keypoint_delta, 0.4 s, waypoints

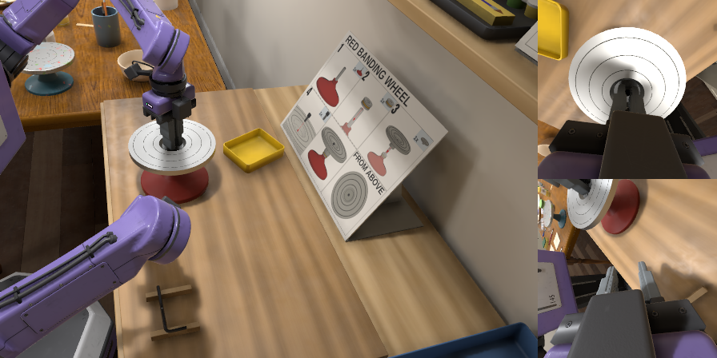R -151 616 558, -19 69 70, 81 52 -28, 36. L -151 604 777, 0 100 0, -65 0 -76, 9. Camera 1551, 6 67 74, 100 -8 0

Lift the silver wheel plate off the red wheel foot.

R505527517504432537476461539 L500501500527500503473500496
